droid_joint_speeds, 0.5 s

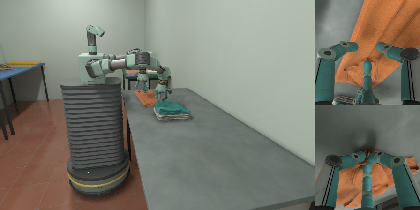R joints 108 37 -124 95 -91 77 24, 507 -213 23, -8 11 -99, -100 -3 8, 4, tips 0 -12 144, 7 4 142, -9 4 143. L joints 101 10 -99 108 -111 96 128, 406 -25 71, 0 0 -100, 49 87 0, 40, tips 0 28 147, 25 -14 147, -24 -14 147. Torso joints 261. Base. Camera 156 -1557 473, 23 92 -32, 97 -23 2

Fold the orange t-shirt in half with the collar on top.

[-0.13, 0.04, 0.10, -0.28, 0.30, 0.17, -0.47, 0.93, 0.000, 0.000, 0.000, -0.002, 0.000, 0.000, 0.000, 0.000, 0.000, -0.02, -0.27, 0.02, -0.27, 0.02, 0.02, -0.01, 0.72, 0.000, 0.000, 0.000, 0.000, 0.000, 0.000, 0.000, 0.000, 0.000, 0.000, 0.000, 0.000, 0.000]
